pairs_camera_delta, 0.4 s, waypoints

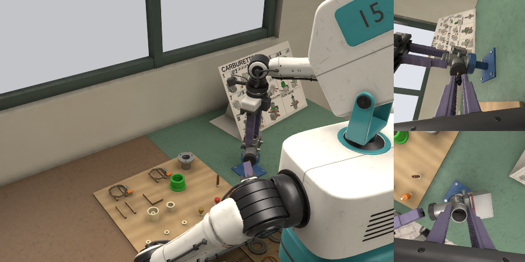R 184 23 1365, -1 84 55, 51 -47 72, 34. L 163 118 1299, -2 -49 87, 33 82 46, 12. Base. Camera 914, 1 -83 -55

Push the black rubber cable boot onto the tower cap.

R: position x=+0 y=+0 z=+0 rotation rx=+0.1 ry=-0.1 rz=+0.1 grip=-34 | L: position x=+0 y=-4 z=+6 rotation rx=+0.0 ry=+0.4 rz=+0.3 grip=-12 | base forward=+0 left=+0 turn_left=+0.0
